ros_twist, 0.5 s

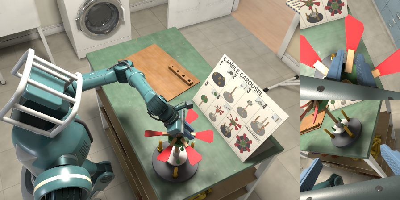R 318 -363 215, 57 65 -50, 58 -75 -31, 110. L 540 -108 243, 60 -24 -77, -37 -93 0, 24. Base. Camera 224 -644 1180, 17 61 -77, 96 -27 0

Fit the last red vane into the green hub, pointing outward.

right_twist: {linear: {x: 0.000, y: 0.000, z: 0.000}, angular: {x: 0.00, y: 0.00, z: 0.00}}
right_gripper: {position: 0.110}
left_twist: {linear: {x: -0.038, y: 0.015, z: 0.050}, angular: {x: 0.00, y: 0.00, z: 0.00}}
left_gripper: {position: 0.024}
cmd_vel: {linear: {x: 0.000, y: 0.000}, angular: {z: 0.000}}
